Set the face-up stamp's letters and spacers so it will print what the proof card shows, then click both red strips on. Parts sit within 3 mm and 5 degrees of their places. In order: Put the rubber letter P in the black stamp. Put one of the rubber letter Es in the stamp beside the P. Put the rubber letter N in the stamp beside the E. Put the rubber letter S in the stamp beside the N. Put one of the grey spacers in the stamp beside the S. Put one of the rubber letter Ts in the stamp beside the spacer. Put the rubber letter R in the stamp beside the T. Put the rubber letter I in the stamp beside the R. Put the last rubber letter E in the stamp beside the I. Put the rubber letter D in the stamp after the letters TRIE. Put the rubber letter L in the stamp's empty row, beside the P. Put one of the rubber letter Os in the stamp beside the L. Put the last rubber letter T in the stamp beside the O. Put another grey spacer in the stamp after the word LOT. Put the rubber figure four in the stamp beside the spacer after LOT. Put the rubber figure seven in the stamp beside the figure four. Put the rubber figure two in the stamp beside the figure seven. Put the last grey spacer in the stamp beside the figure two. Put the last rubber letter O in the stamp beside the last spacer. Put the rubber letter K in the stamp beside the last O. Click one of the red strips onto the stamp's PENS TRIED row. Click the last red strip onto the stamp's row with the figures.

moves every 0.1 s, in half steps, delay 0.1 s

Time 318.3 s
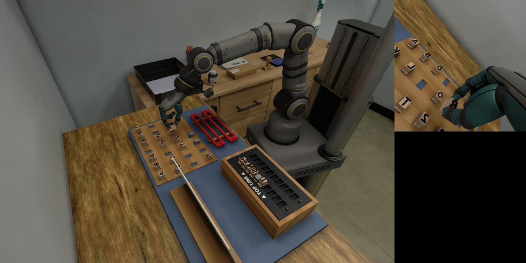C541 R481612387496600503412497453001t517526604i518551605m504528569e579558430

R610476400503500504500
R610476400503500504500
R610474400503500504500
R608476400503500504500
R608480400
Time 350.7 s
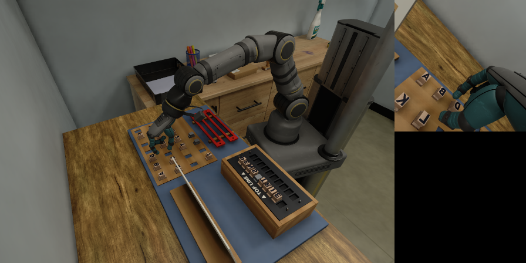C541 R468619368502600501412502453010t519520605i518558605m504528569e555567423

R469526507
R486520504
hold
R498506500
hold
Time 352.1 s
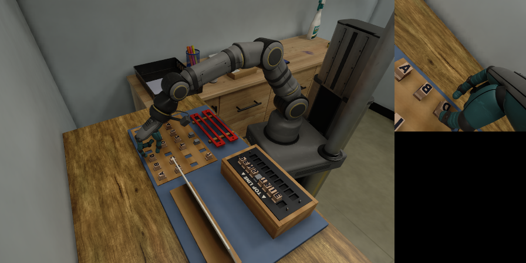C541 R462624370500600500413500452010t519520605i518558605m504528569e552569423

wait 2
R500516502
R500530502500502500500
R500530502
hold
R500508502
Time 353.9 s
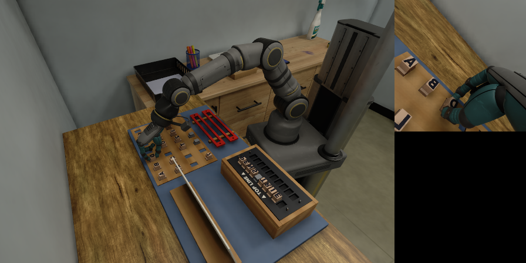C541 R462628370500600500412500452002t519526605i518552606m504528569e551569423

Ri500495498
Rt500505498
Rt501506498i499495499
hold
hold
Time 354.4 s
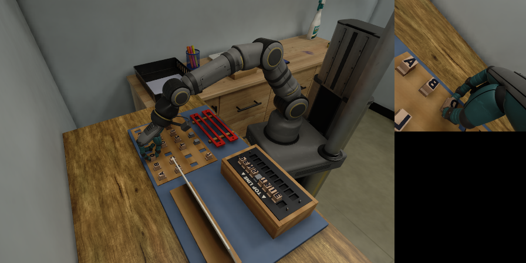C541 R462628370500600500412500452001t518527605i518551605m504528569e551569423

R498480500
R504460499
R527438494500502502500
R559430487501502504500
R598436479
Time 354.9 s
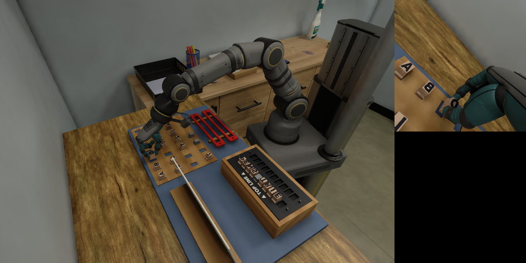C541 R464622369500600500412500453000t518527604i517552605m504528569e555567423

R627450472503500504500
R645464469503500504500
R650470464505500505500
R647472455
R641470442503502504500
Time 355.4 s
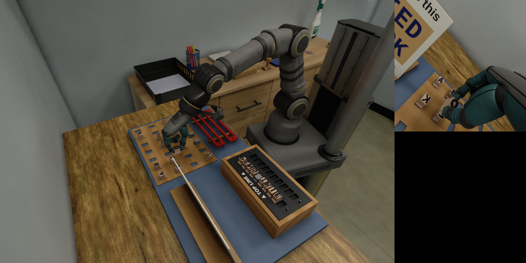C541 R488613364496600502412497453000t518527604i517552605m504528569e575558426

R632468425503502504500
R626464414503502504500
R623464406505502505500
R620466402
R620474400503500506500
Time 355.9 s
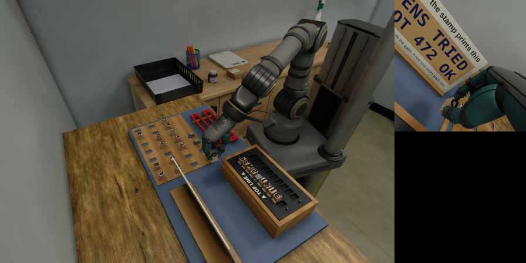C541 R514607349493600504411495454000t518527604i517552605m504528569e583557426

R620484400503500504500
R622492400503500506500
R620498400
R609504410503502506500
R593510423e473524433
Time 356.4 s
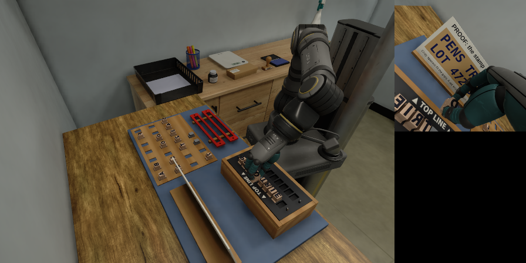C541 R537605329489599506411493454000t518527604i517552605m504528569e579560416

R563522450503502506500
R536530472
R515528492503500504500
R504522499
hold
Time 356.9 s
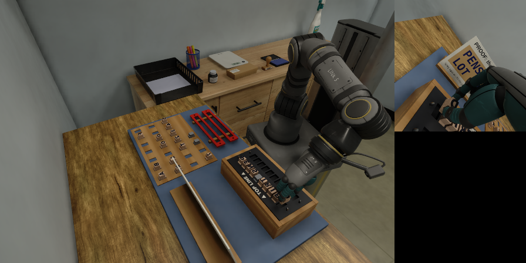C541 R548609321486599508411491455000t518527604i517552605m504528569e577562410

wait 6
R496498503
hold
hold
hold
R499506504500494500500
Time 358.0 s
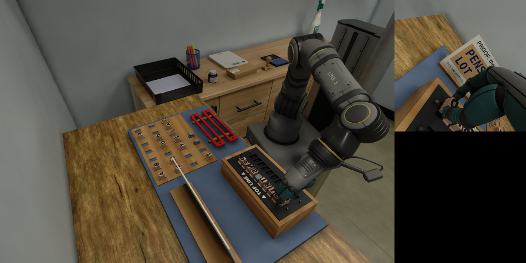C541 R548610321486599509411491455000t518527604i517552605m504528569e577562410

R499512504500490500500
R499514504
R498510502
R500506502
hold
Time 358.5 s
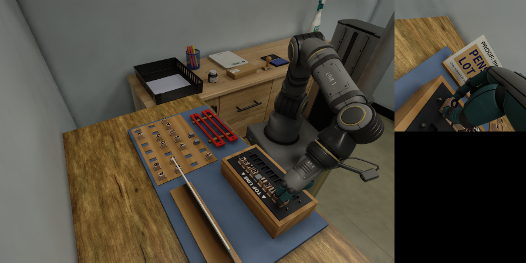C541 R548612321485599508413491451000t518527604i517552605m504528569e577562411

R498502502495500493500
R494504503490500485500
R491508505487500480500
R491510507484500478500
R493508505489500483500
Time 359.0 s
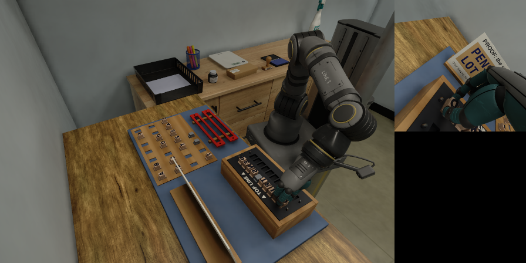C541 R547613321494600503413496451000t518527604i517552605m504528569e577561414

R495504505492500489500
hold
hold
hold
R498498500
Rt503494500i500506500
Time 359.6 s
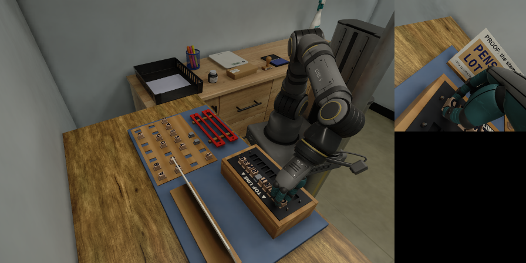C541 R547614322498600499413498451000t518527604i517552605m504528569e577560415

Rt505489499i500511499
Rt507484499i499514499
Rt502492500i500507500
Rt498500500i500499500
Rt495505501i501495501
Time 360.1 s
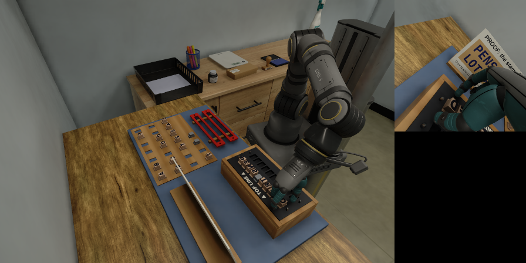C541 R547614321498600499413498451018t523515604i517563605m504528569e577560415

Rt496505500i501495500
hold
Rt499502500
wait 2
R497482505
R491468509
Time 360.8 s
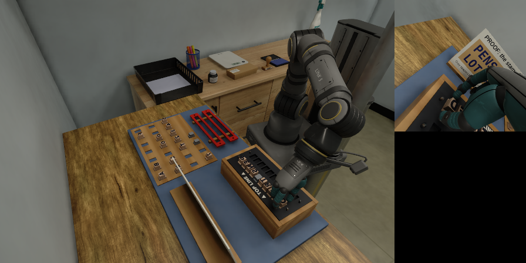C541 R547614321498600499413498451010t519520604i518558605m504528569e577560415

R468462527
R439470550
R412480572
R398490585
R392496590
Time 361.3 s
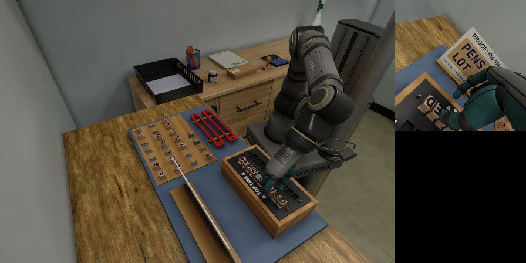C541 R538609329498600499413498451010t519520604i518558605m504528569e580558421

R391502590
R391508590
R391516590
R391524590500502498500
R391530590
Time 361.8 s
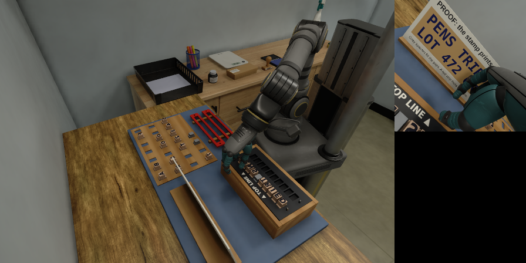C541 R517610346499600500413499451010t519520604i518558605m504528569e583557426

R390532588
R390532584
R384530575
R378528561
R382526549
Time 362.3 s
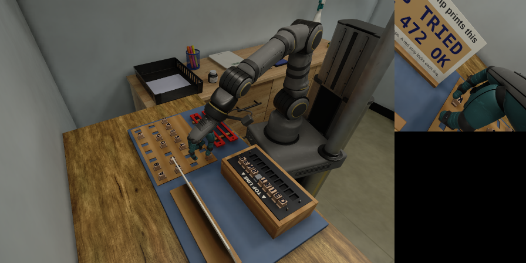C541 R496616361500600500412500452010t519520604i518558605m504528569e575558426

R392526537
R421528526
R448530516
R475526508
R488520504
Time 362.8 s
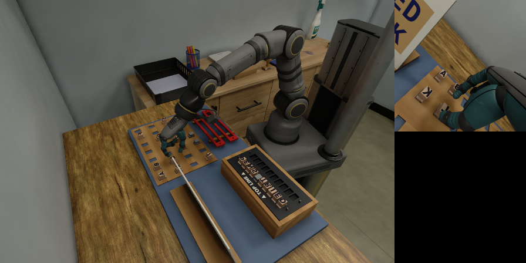C541 R479622367500600500412500452010t519520604i518558605m504528569e565562425

R496512503
hold
hold
hold
hold
hold
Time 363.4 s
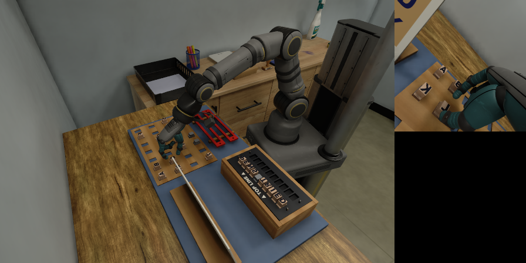C541 R478624367500600500412499452010t519520604i518558605m504528569e564562425

R500500500
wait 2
R502516502500502498500
R502530502500504498500
R502530502
hold
R500508500
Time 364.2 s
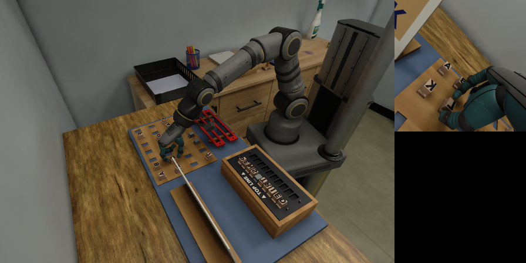C541 R479628367500600500412500453010t519520604i518558605m504528569e564562425

hold
hold
hold
Rt500506500i500493500
Rt500507500
hold
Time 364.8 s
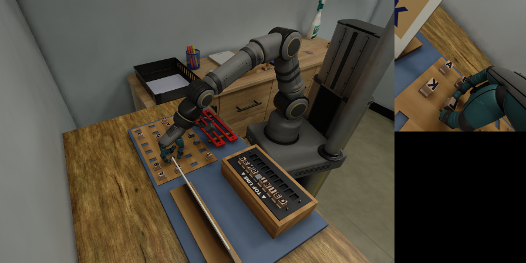C541 R479628367500600500412500453004t519524605i518554605m504528569e564562425

hold
Rt499502500
Rt499503500i500497500
Rt498504500i499496500
Rt498505500i499495500
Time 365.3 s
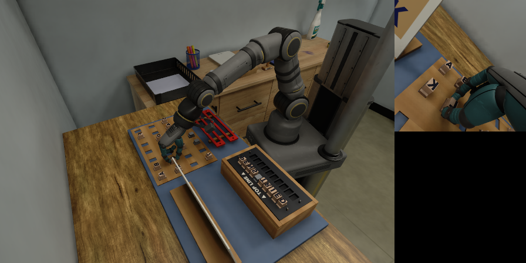C541 R479628367500600499412500453001t518526605i518552606m504528569e564562425

Ri499495499
Rt500505498i500494498
hold
hold
hold
hold
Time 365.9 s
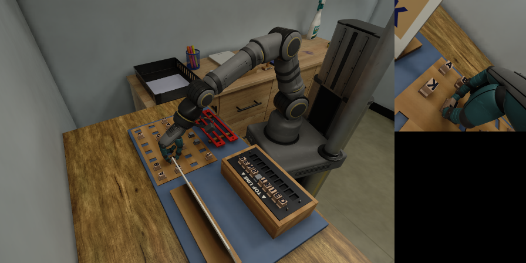C541 R479628367500600499412500453001t518526605i518551606m504528569e564562425

R500480502
R504460501
R524434498503500504500
R551422492
R589426484505500507500
R616436480
